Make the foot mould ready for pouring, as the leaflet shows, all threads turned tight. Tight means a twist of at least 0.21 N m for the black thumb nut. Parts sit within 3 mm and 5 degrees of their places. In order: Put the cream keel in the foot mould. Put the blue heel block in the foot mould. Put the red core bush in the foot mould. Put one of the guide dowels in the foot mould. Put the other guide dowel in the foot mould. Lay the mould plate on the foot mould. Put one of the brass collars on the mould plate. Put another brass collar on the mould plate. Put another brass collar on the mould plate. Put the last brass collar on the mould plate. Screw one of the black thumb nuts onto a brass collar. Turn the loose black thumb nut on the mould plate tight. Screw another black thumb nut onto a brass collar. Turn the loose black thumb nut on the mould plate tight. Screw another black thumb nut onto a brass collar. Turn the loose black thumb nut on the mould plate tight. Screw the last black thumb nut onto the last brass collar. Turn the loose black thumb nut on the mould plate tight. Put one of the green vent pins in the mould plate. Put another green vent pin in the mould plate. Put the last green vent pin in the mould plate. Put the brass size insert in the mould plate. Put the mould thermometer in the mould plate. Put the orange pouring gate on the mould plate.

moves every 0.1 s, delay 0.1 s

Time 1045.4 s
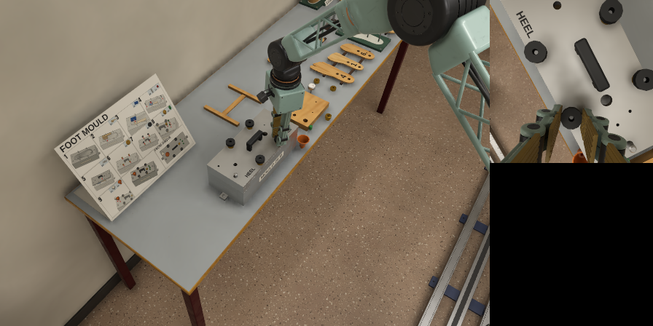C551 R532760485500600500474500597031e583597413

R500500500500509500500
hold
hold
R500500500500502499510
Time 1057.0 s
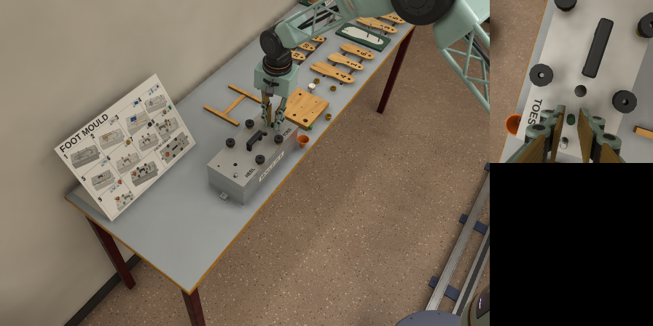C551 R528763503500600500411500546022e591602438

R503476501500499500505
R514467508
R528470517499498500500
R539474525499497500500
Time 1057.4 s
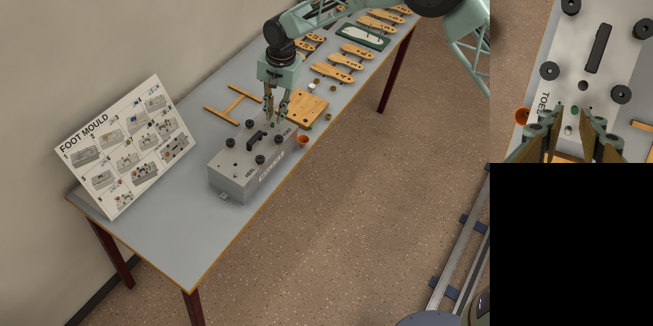C551 R531753505500600501411499545027e594597436

R543480527499496500500
R539501524500496499500
R532526519500496499500
R519547511500497499500
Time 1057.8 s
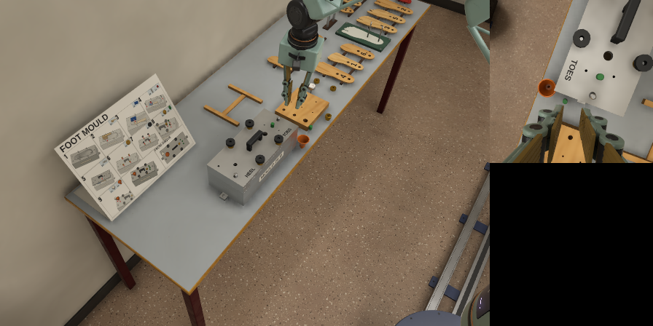C551 R548749515499600500408499540027e605591441

R508554505
R501553501
R499549500
R499538500
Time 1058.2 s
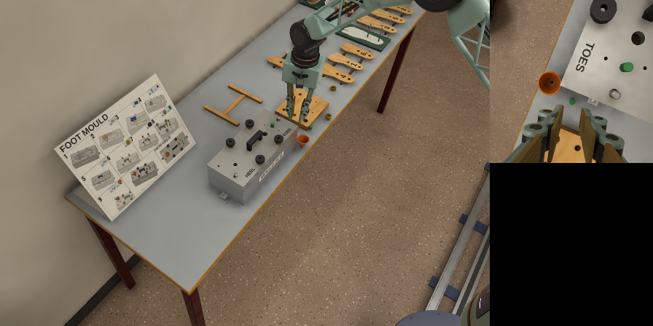C551 R551767517500600499407500538027e604603449

R499527499
R500513500
hold
R500500500
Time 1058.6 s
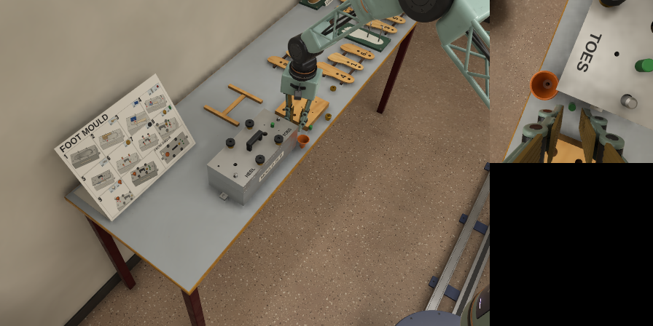C551 R551780517500600500408500538027e601610452

hold
hold
hold
R500508500
R500516500
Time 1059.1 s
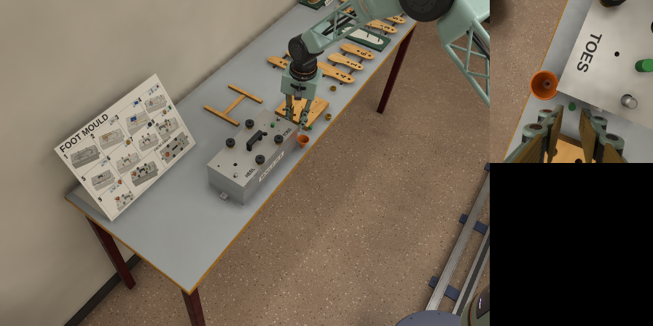C551 R551779517500600500408500538027e601610452

R500519500
R500514501
R500509500
R500507500
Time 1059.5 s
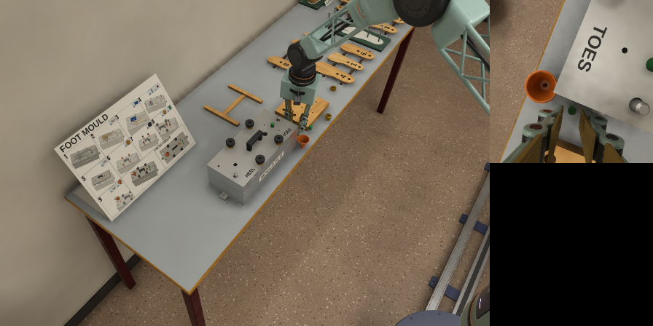C551 R551785517500600500408500538027e600614454

R500504500
R500502500
hold
hold
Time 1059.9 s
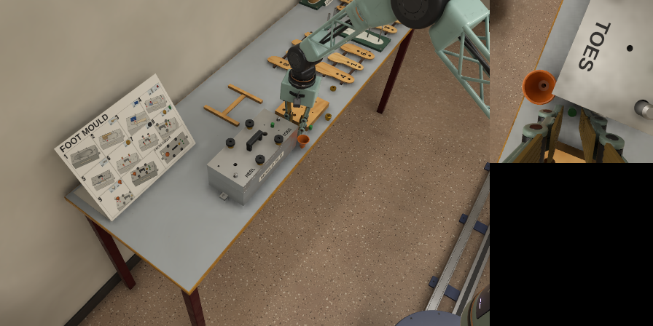C551 R551788517500600500408500538027e599616454

hold
R500500500500499500473
hold
R500500500500500500500
hold
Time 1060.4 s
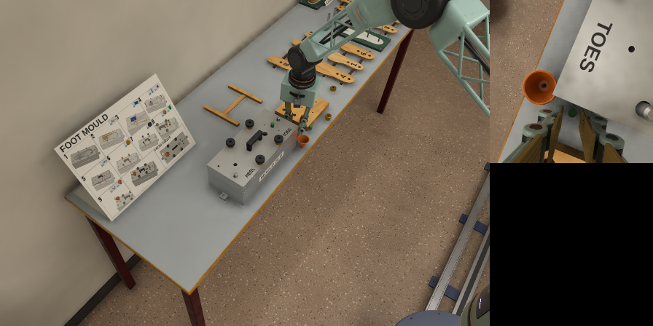C551 R551788517500600500407500537026e599616454

hold
hold
R500494500
R500483500
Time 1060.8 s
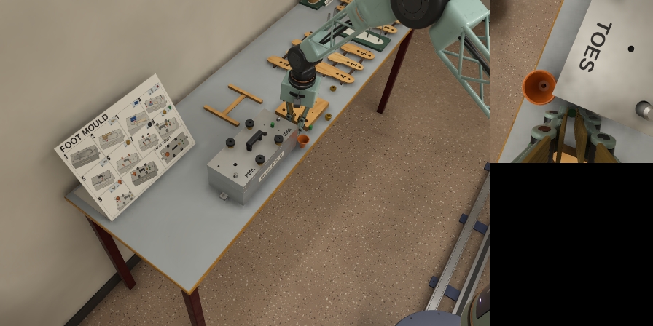C551 R551788517500600500407500538011e599616454

R500468500
R500457500
R500451500499501499500
R500450499499502499500
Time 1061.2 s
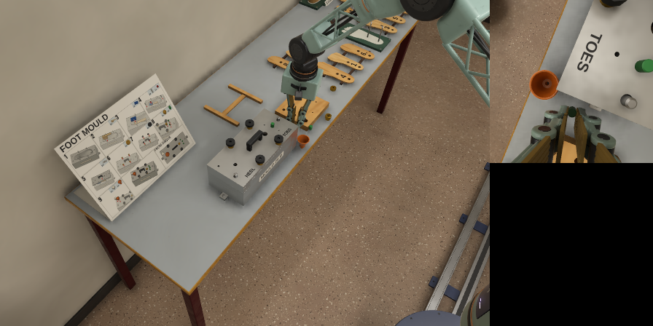C551 R551777517499600501407499538011e602608451

R498459498499507499500
R497472496499513499500
R495485494499518500500
R493490492499520500500
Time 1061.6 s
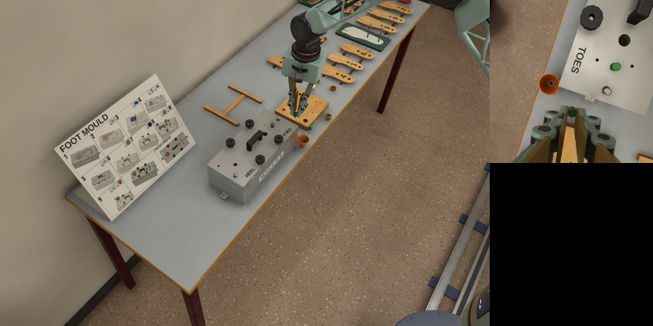C551 R550760517500600501411499546011e605597446

R492491490500520500500
R491493489499519499500
R490494488499519500500
R489495488500519500500
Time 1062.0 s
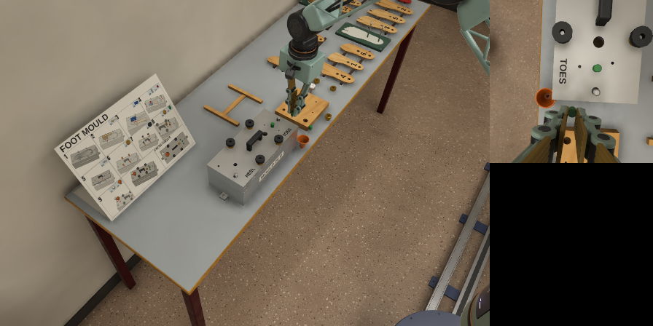C551 R547756513500600500428500569011e604595443

R490496488500519500500
R490496488500519500500
R490496488499519500500
R490497488499519500500
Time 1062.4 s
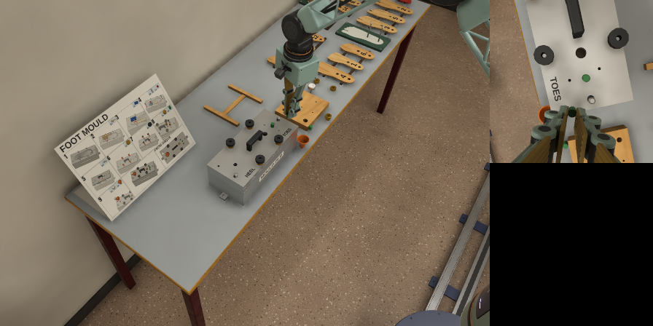C551 R543754508500600500450500586011e601593439

R490498488499519500500
R490500488500519500500
R490503488500519500500
R491508489500519500500
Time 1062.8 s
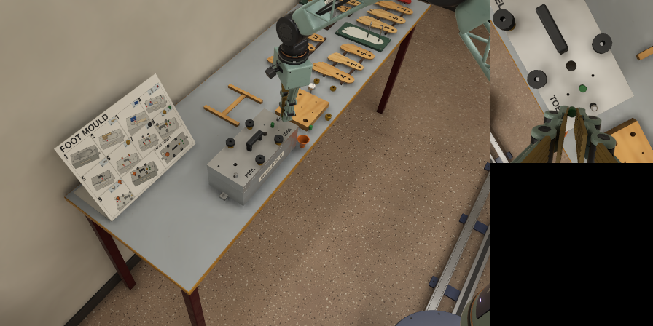C551 R539753503500600500475500597011e599592436

R494512492500517501500
R496514495500514501500
R499511498500510501500
R499506500
